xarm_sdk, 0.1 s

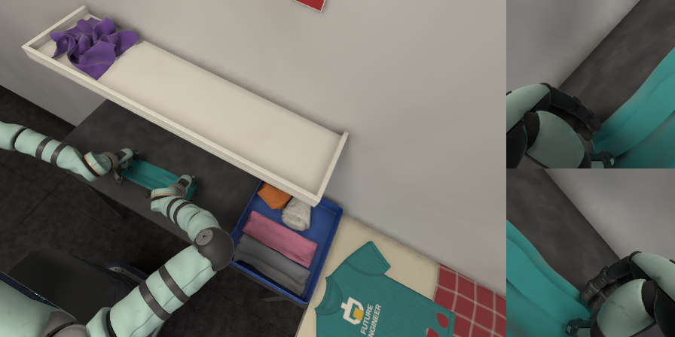R 558 -118 830, 11 1 -99, 99 4 11, 22, tips 13 22 104, 17 56 105, 3 57 106. L 543 108 830, 11 1 -99, -99 -6 -11, 24, tips 12 -21 104, 18 -58 105, 3 -58 105. Base. Camera 272 -413 1776, 45 11 -89, 45 -89 12
right.set_servo_cartesian([557.9, -118.5, 829.6, 173.9, -0.1, 92.3])
right.set_gripper_position(227)
right.move_thumb(12.6, 22.4, 104.4)
right.move_index(17.5, 56.5, 105.4)
right.move_middle(3.1, 56.6, 105.5)
left.set_servo_cartesian([543.4, 108.5, 829.7, -173.8, 0.0, -86.7])
left.set_gripper_position(250)
left.move_thumb(12.3, -21.5, 104.1)
left.move_index(17.9, -57.9, 104.9)
left.move_middle(3.4, -57.8, 105.2)
base.move(0.0, 0.0, 0.0)

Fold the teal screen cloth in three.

right.set_servo_cartesian([560.7, -119.1, 831.8, 179.7, -0.1, 92.3])
right.set_gripper_position(300)
right.move_thumb(12.6, 20.4, 104.4)
right.move_index(17.5, 58.5, 105.4)
right.move_middle(3.0, 58.6, 105.5)
left.set_servo_cartesian([547.1, 107.6, 832.0, -179.6, 0.1, -86.7])
left.set_gripper_position(330)
left.move_thumb(12.3, -18.5, 104.1)
left.move_index(17.9, -59.9, 104.9)
left.move_middle(3.3, -59.8, 105.2)
base.move(0.0, 0.1, 0.0)
